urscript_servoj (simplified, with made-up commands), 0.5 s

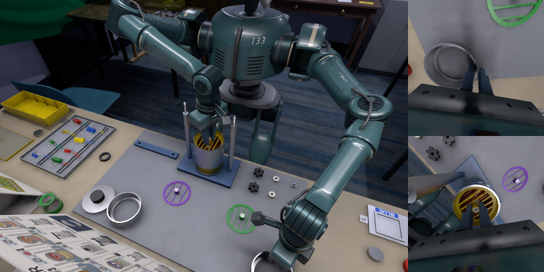R joints 117 12 -112 103 -66 70 14, 389 4 154, 0 1 -100, 92 -39 0, 14. L joints 90 33 -107 55 -80 75 -87, 600 294 37, 0 0 -100, -95 31 0, 12. Torso joints 348. Base. Camera 859 208 672, -64 -30 -70, -41 91 -2
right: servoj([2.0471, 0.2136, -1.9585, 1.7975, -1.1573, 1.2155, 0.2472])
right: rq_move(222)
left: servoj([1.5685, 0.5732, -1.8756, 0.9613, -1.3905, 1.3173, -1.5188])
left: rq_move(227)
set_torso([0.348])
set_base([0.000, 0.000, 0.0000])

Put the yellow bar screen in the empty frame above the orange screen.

right: servoj([2.0285, 0.2075, -1.9734, 1.8005, -1.1788, 1.1959, 0.2562])
right: rq_move(255)
left: servoj([1.5680, 0.5727, -1.8755, 0.9601, -1.3905, 1.3174, -1.5194])
